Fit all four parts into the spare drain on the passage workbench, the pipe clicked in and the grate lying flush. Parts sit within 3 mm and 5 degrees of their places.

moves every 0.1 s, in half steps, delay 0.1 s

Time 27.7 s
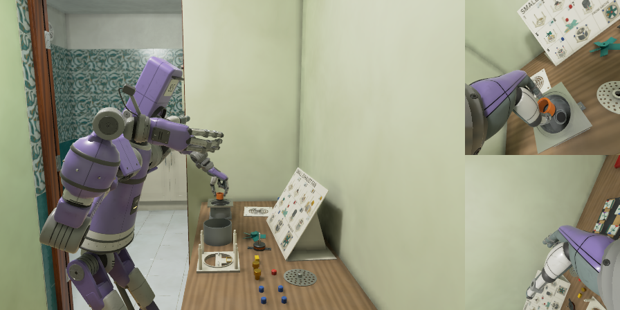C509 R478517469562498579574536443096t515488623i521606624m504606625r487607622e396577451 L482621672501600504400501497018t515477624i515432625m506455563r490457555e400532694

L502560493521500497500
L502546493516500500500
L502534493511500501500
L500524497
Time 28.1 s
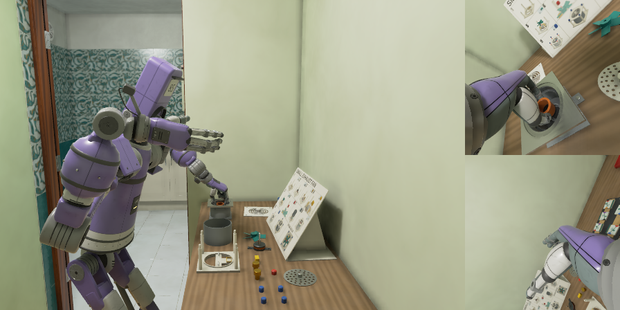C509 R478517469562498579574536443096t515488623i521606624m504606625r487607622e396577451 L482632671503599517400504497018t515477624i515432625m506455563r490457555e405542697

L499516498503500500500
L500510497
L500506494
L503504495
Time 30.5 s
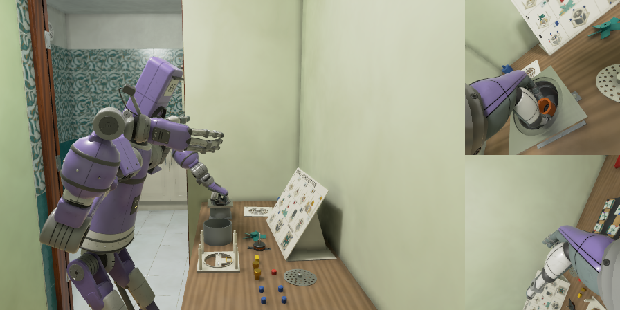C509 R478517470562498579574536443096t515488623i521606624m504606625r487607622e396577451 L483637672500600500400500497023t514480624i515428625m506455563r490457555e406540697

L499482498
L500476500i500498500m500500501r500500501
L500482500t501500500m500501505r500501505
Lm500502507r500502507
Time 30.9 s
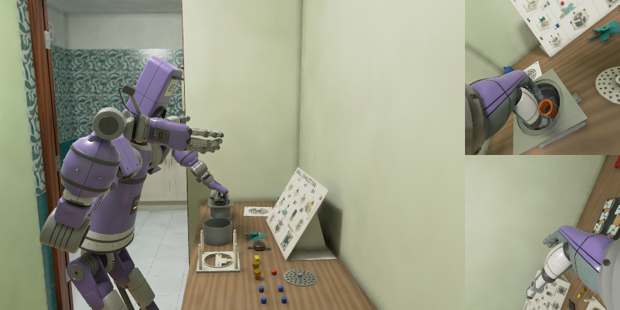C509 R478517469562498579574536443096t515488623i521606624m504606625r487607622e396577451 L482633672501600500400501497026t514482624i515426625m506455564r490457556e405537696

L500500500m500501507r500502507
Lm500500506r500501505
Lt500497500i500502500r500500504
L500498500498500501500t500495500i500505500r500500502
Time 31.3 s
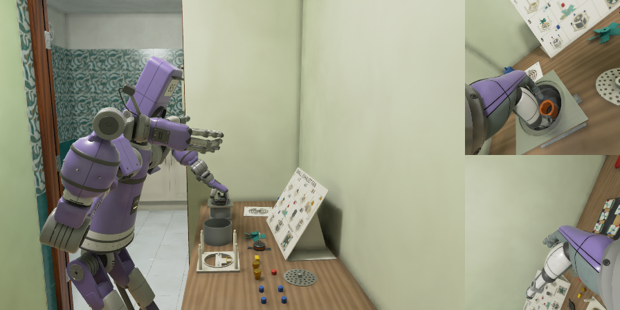C509 R478517470562498579574536443096t515488623i521606624m504606625r487607622e396577451 L482633672500600500400500497025t515481624i515426625m506457573r490460565e405537696

L498496501m500500501
L498498501t500496500i500505500
L498502501t500496500i500505500
L500504500
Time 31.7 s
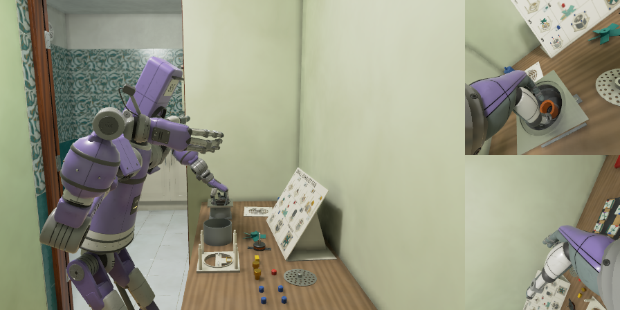C509 R478517470562498579574536443096t515488623i521606624m504606625r487607622e396577451 L482632672500600500400500497017t515476624i515431625m506457574r490460566e405536696

L500504500t500501500i500501500
L500510500t500495499i500505499m500500499r500500499
L500516500t500499500i500501500m500499500r500500501
L499522498t500497499i500504499r500501500
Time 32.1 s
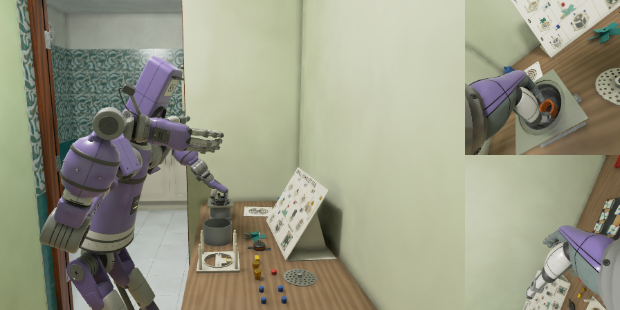C509 R478517469562498579574536443096t515488623i521606624m504606625r487607622e396577451 L482633672500600500400500497013t515473624i515435625m506457573r490460565e405537696

L497528500t501491498i501510498m500500498r500500498
L496534501t501484496i502515496m500500497r500500497
L496538501t502484496m500500497r500500497
L494540500500498506500m500500497r500500497
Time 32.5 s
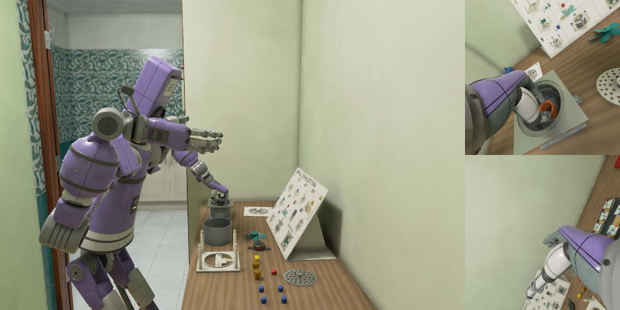C509 R477517469562498579574536443096t515488623i521606624m504606625r487607622e396577451 L483634672502600500400502497011t515473623i515437624m506456571r490460564e405539696

Lm500500497r500500497
R507500505 L504504505500500500500m500500497r500500497
hold
L505504503m500500497r500499497
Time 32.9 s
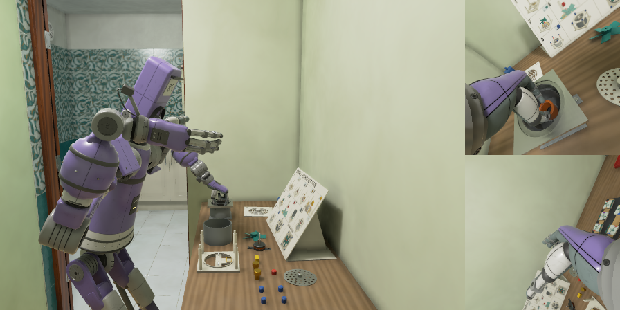C509 R478518469562498579574536443096t515488623i521606624m504606625r487607622e396577451 L483634672502600501400502496011t515473624i515437625m507456568r490460560e405538696

Li502513496m500500497
Lm500500497r500499498
L501504502m500499498r500499498
L500502500m500499498r500499499
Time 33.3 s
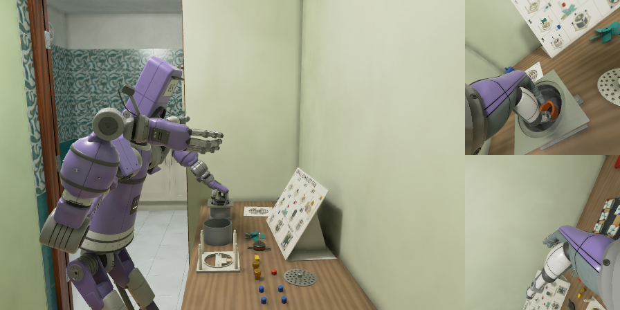C509 R478517469562498579574536443096t515488623i521606624m504606625r487607622e396577451 L483634672502600501400502496012t515473624i515438625m507455563r490458556e405538696

L500500500
L500498500i502512496r500499500
L500486500t500490498i501507498m500500502r500500502
L500472500t500501500i500495500m500500505r500501505
L500458500t499510501i499485501m500502508r500502508
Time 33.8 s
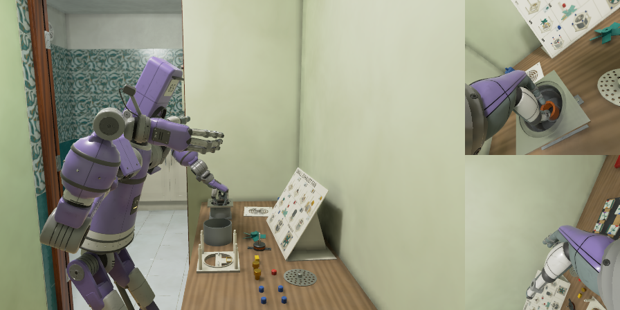C509 R478517470562498579574536443096t515488623i521606624m504606625r487607622e396577451 L483631673502600501400502497004t516467623i516442624m507455565r490458558e404536695

L503454503t500514502i499483502m499501508r500502507
L524458516496492498500t500509501r500501505
L550466530493482495500m500500504
L568472541491474492500m500500502
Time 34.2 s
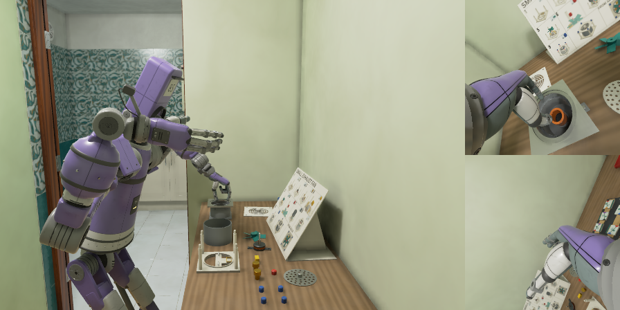C509 R478517469562498579574536443096t515488623i521606624m504606625r487607622e396577451 L488622676504600498401503491026t515481625i515425626m506457573r490460566e405530694

L572476543489468491500
L571478544488464489500
L567484540488464489500
L563488538488464489500
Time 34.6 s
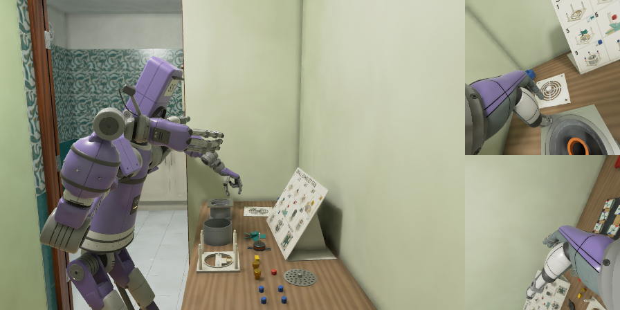C509 R478517469562498579574536443096t515488623i521606624m504606625r487607622e396577451 L504618685512599491407508464026t515482625i515425626m506457574r490460566e411535696

L561492537487464488500
L560494535488464489500
L557498535488464489500
L557500532489464488500
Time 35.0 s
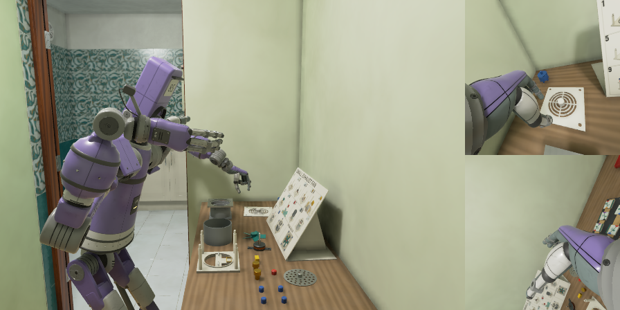C509 R478517469562498579574536443096t515488623i521606624m504606625r487607622e396577451 L517616692523596486420510440026t515482625i515425626m506457574r490460566e418542697

L556504533489464488500
L557504532488464489500
L559506534488464489500
L557508532488464489500
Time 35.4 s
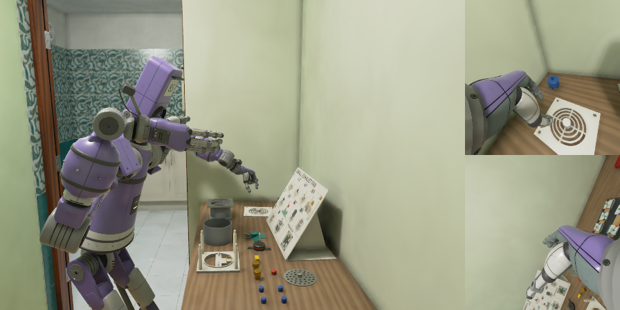C509 R478517469562498579574536443096t515488623i521606624m504606625r487607622e396577451 L529617699534593485439509421026t515482625i515425626m506457574r490460566e426548698

L560510532488464489500
L562510534488464489500
L564512534488464489500
R500500500 L568512536488464489500
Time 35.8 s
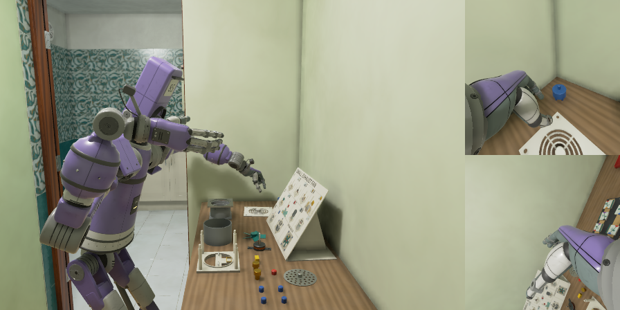C509 R478517469562498579574536443096t515488623i521606624m504606625r487607622e396577451 L541619704543589486458506409026t515482625i515425626m506457574r490460566e438555695

L571512539489464491500
L571512539492468491500
L564512534493474492500
L553510528495484494500
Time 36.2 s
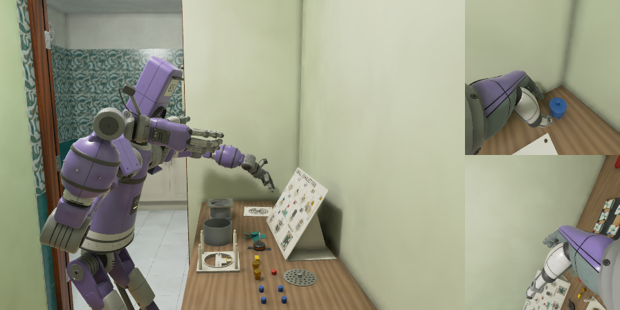C509 R478517469562498579574536443096t515488623i521606624m504606625r487607622e396577451 L557622713551585490482500402026t515482625i515425626m506457574r490460566e452563689

L540506521497490497500
L521502511
L507500505
hold
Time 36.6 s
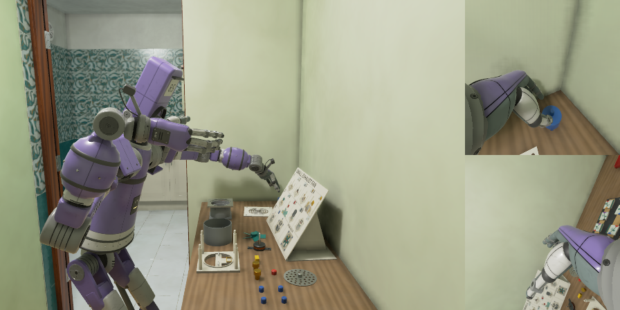C509 R478517469562498579574536443096t515488623i521606624m504606625r487607622e396577451 L561622715552585491484499401026t515482625i515425626m506457574r490460566e458566685

hold
L511514498t500496500i500503500e515502490
L523528496502500499500t500494500i500506500e528510478
L529536493t500494500
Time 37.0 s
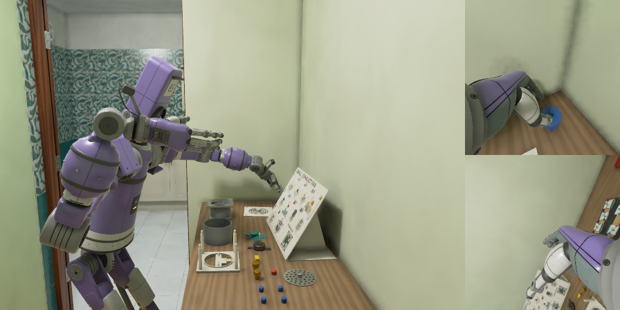C509 R478517469562498579574536443096t515488623i521606624m504606625r487607622e396577451 L563625715552585491484500401022t515479625i515427626m506457574r490460566e461567683

L520536496t500495500i500506500
L511532498t500495500i500506500
L506522500t500495500i500506500
Lt500495500i500506500
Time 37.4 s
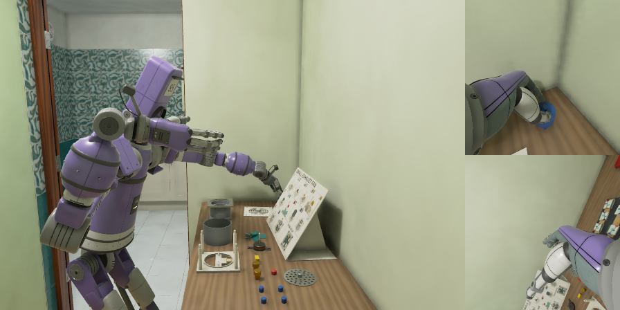C509 R478517469562498579574536443096t515488623i521606624m504606625r487607622e396577451 L566631714553585492484500401012t515472625i515434626m506457574r490460566e466571678

L500504500t500495500i500506500
Lt500495500i501506500
Lt500495500i501507500
Lt500495500i501507500
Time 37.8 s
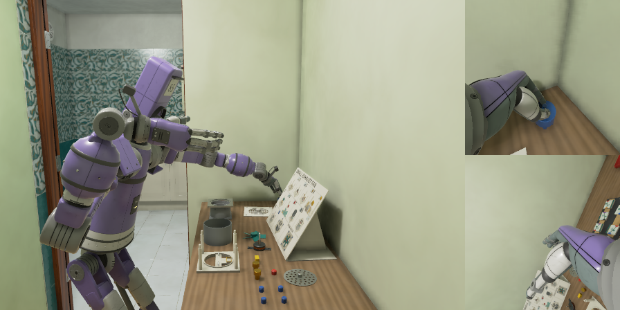C509 R478517469562498579574536443096t515488623i521606624m504606625r487607622e396577451 L566632714553585492484500401003t515467625i516441626m506457574r490460566e466571678

Lt500498499i500503499
Lt500494498i501506497r500500499
Lt500490496i501509496m500500497r500500497
Lt501487496i502512496
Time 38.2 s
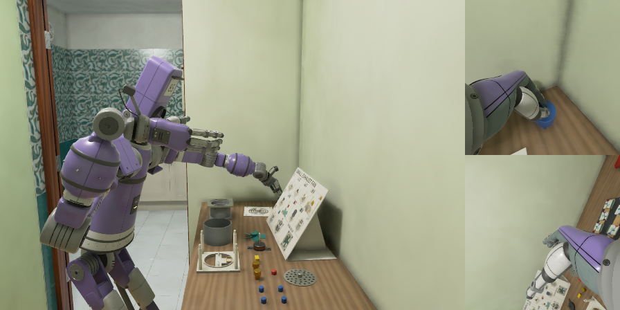C509 R478517469562498579574536443096t515488623i521606624m504606625r487607622e396577451 L566632714553585492484500401001t515466624i516443625m506457573r490460565e466571678

Lm500500497r500500497
L499496498i502512496m500500497r500500497
L497484500m500500497r500500497
L494464500m500500497r500500497
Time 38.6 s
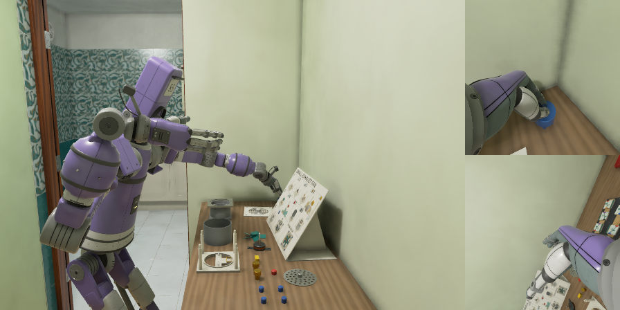C509 R478517469562498579574536443096t515488623i521606624m504606625r487607622e396577451 L566629714553585492484500401000t515465624i516443626m506456569r490460561e465570679

L486444499500498500500
L477426498m500500497r500499497
L469412498500496500500
L463406498m500500497r500499498
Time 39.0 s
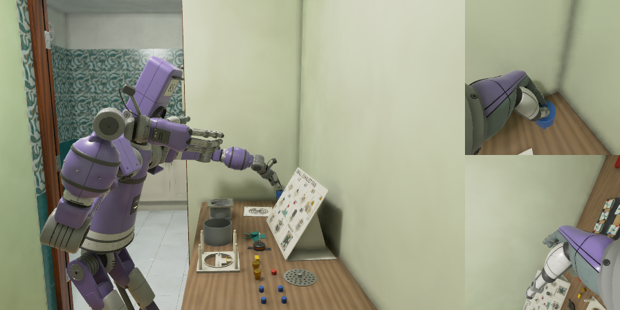C509 R478517469562498579574536443096t515488623i521606624m504606625r487607622e396577451 L562616714553585493486501401000t515465624i516443626m506456566r490459558e458564685

L455414497500496500500
L446432496m500499498r500499499
L442458495
L446480496498498501500
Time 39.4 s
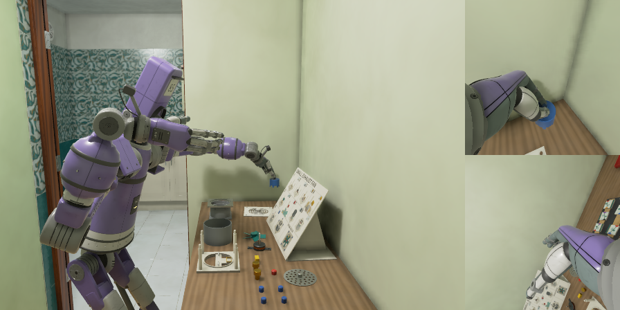C509 R478517469562498579574536443096t515488623i521606624m504606625r487607622e396577451 L551602713553584494488501401001t515465624i516443626m506455564r490458556e447558692

L466496498
hold
L500502497
hold
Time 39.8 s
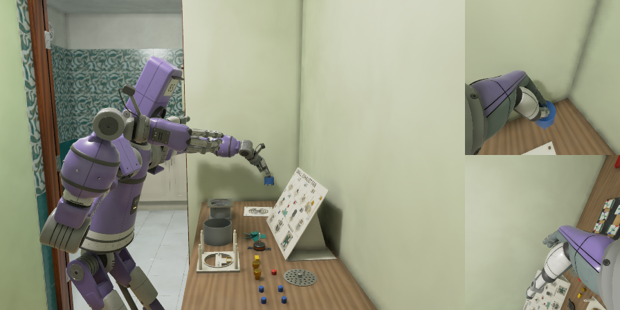C509 R478517469562498579574536443096t515488623i521606624m504606625r487607622e396577451 L547602713553585494489500401001t515465624i516443626m506455564r490458556e443556693

hold
B500498500
B499495500
B499491500
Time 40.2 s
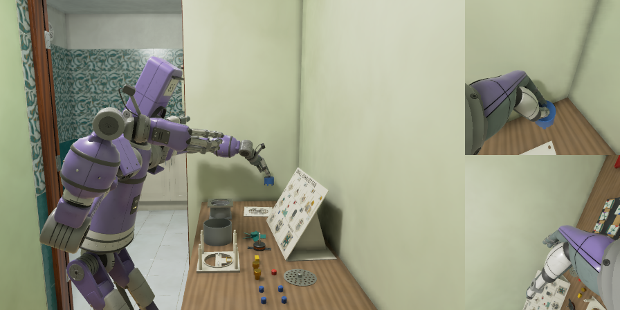C509 R478517469562498579574536443096t515488623i521606624m504606625r487607622e396577450 L547602712553585494489500401001t515465624i516443626m506455564r490458556e443556693

B499487500
B498482500
B498479500
B498476501
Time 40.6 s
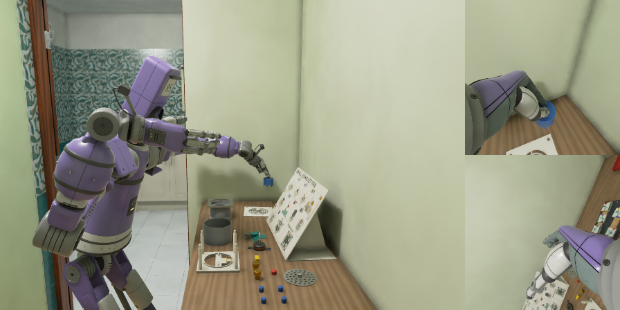C509 R475517461562498579574536443096t515488623i521606624m504606625r487607622e393577444 L544602704553585494489500401001t515465624i516443626m506455564r490458556e441556686

B497472501
B497469500
Lt503488497m500500499r500499499 B497467500
B496465500
